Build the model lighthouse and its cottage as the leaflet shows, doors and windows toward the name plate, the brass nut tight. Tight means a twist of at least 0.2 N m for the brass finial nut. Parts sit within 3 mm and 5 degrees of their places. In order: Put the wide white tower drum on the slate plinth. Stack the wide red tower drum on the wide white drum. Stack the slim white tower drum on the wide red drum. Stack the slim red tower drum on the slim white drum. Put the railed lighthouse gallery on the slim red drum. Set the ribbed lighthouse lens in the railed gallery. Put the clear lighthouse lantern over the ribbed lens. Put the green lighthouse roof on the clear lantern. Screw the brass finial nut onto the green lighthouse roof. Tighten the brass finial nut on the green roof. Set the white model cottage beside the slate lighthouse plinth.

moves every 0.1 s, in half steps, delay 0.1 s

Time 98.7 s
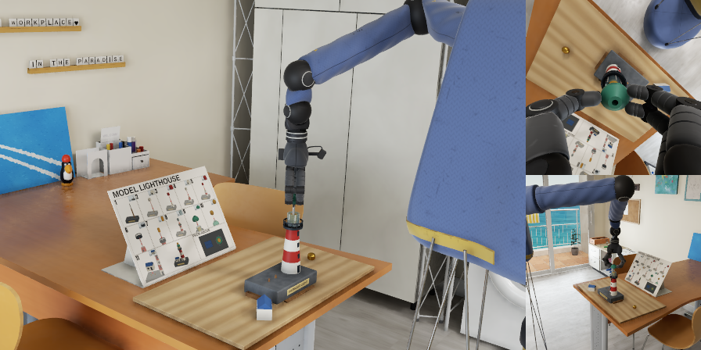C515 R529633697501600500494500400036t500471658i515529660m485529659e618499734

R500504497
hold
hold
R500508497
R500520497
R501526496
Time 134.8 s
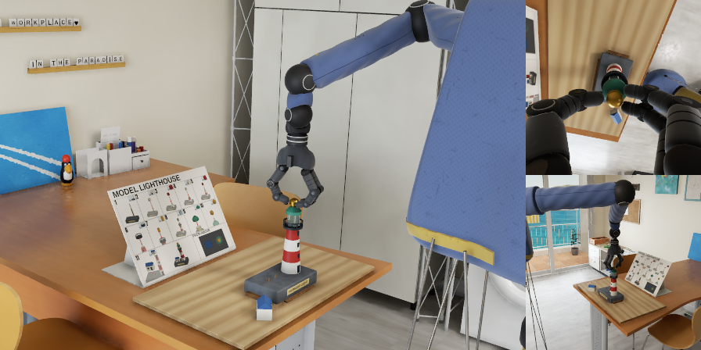C515 R528635697499600500593501464028t500474659i515525660m485524660e619504735

R501498496502404501500
R499496494502404501500
R501496496500404500500
R502498494500404500500e490478493
R502498497502404501500
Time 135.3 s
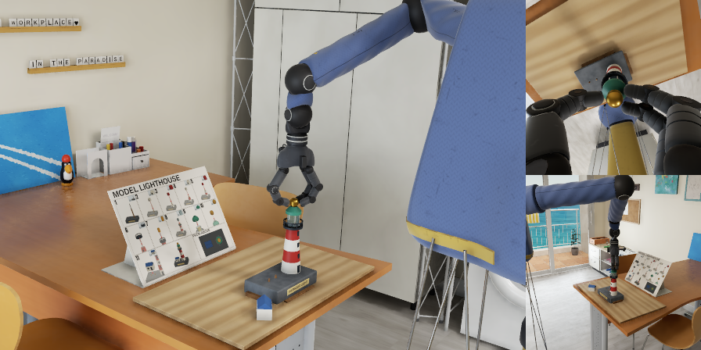C515 R528635696500600500586500551028t500474659i515525660m485524660e617497733

R501496496502402501500t500505500i500495500m500495500
R502498497500402500500e487478491
R501496496500404500500i500495500m500495500
R501496496500404500500t500503500i500495500m500495500
R502498497500404500500t500498500i500495500m500495500e490476490
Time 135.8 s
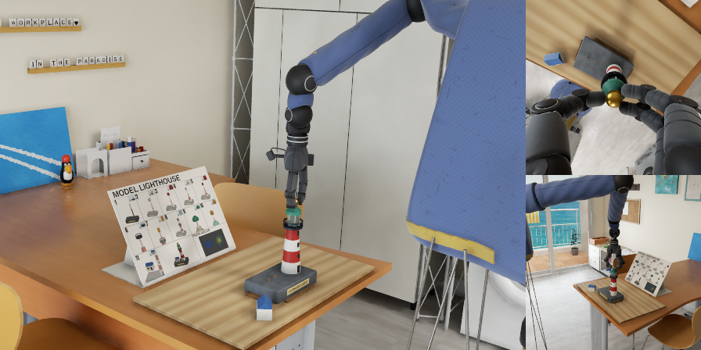C515 R529635696500600501513499599019t500478659i515520660m485519660e613490730

R501496498500432503500i500495500m500500499
Rt500501499i500499499m500499499
R500498497500524500500t500505498i500497498m500497498
R500498497500568497500t500508496i500495496m500494497
R500498497498590499500t500506497i500496497e512528511
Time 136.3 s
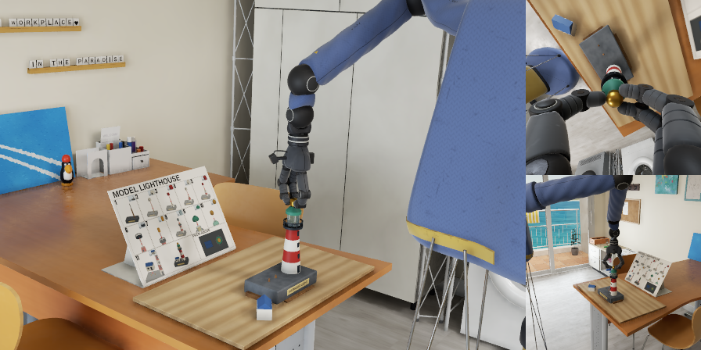C515 R529635696499600500473499596016t500478658i515517660m485517660e612487729

R500496497500596500500t500506497i500496498
R500494497501598498500
R498496499500598500500t500507497i500495498m500494498
R498496499500598500500e510530510
R500496497500596500500
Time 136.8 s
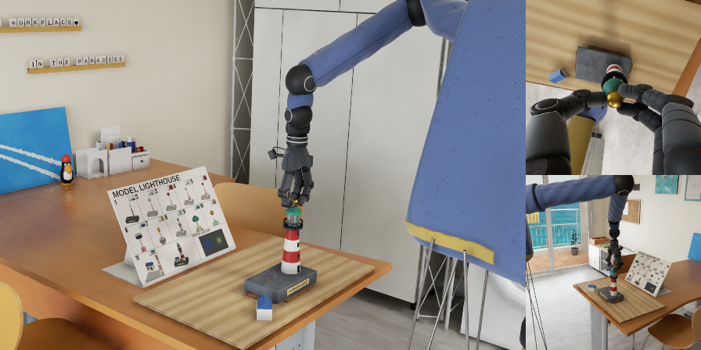C515 R528635696499600500557500582014t500480658i515516659m485516659e615494732

R500496497500596500500
R498496499500596500500e511526508
R501496498498596499500
R501496498498598499500
R501496498501598498500e510526507
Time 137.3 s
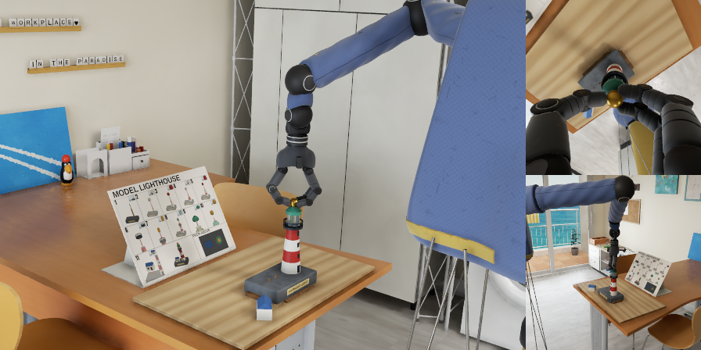C515 R528635696499600500600501507013t500480658i515516660m485516660e618501734

R501496498501596498500
R501496498500596500500e511522505
R501496498500598500500
R501496498500598500500
R501496498500596500500e513524506
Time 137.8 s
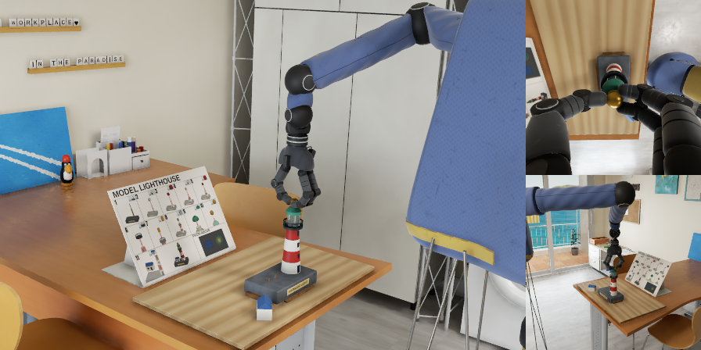C515 R528635697499600501566501425013t500480658i515516660m485516660e621507735

R501496498500596500500
R502496497498596499500
R502494497498598499500e508524503
R502496497500598500500
R501496496500596500500e508518503
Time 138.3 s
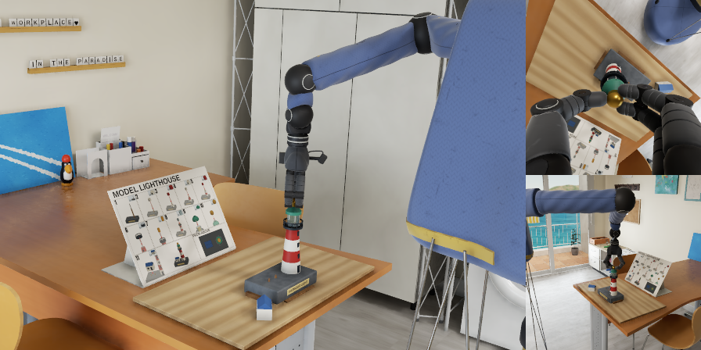C515 R529635697500600500482500402013t500480658i515516660m485516660e623513737

R502494497500596500500
R501496496500596500500
R501496496498598499500
R500494497498598499500e505514503
R500496497500596500500
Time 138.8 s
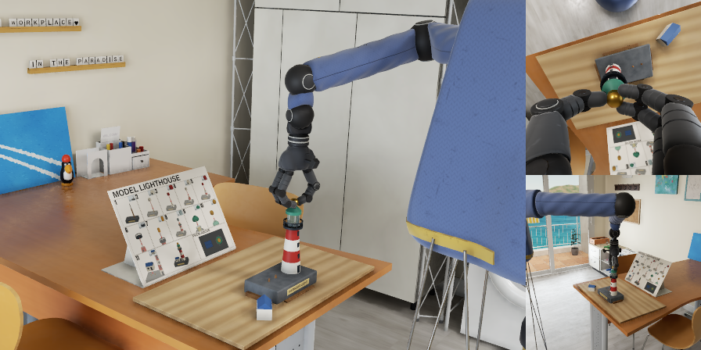C515 R529635697499600500412499453013t500480658i515516660m485516660e625519737

R500496497500596500500
R500494497500596500500
R500494497500598500500e500516500
R500496497500598500500
R500494497500574500500
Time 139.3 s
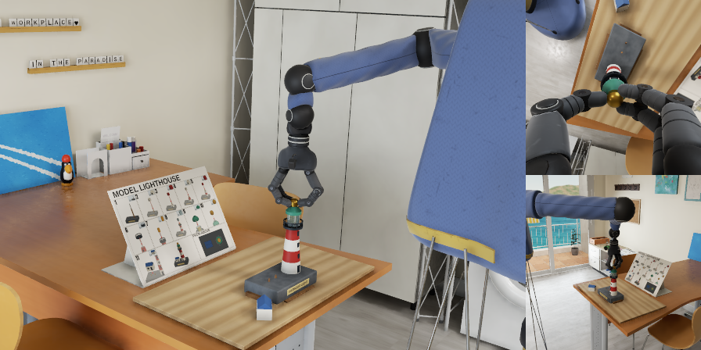C515 R529635696499600501409499541013t500480658i515516660m485516660e625524737

R500494497500536500500
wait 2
Rt500505497i500497499m500495497
Rt500502499i500499500m500498499
Rt500499500i500501500m500501500
Rt500498500i500502500m500502500
Rt500497500i500504500m500504500
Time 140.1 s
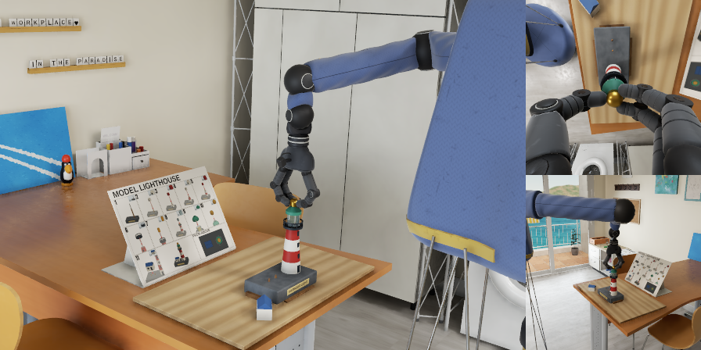C515 R529635696499600501428499569015t500479659i515516660m485516660e626526737

Rt500496500i500504500m500504500
Rt500495500i500507500m500507500
Rt500498500i500505500
hold
R500498497t500501500
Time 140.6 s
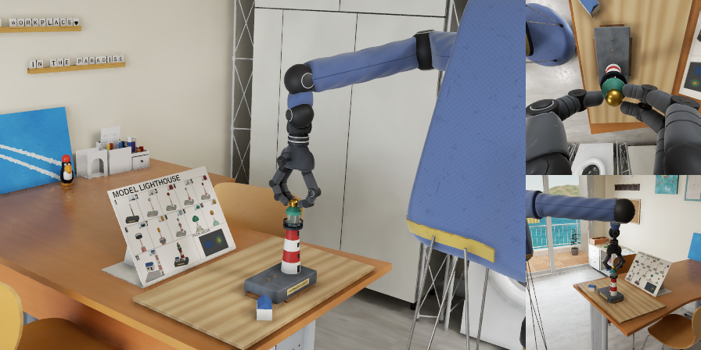C515 R529635696499600501428499569028t500473659i515524661m485523660e626525737

Re500498500
Re497488500
R501496496500494500500e494474501
R501496496500466500500e496466502
R498494499500436500500
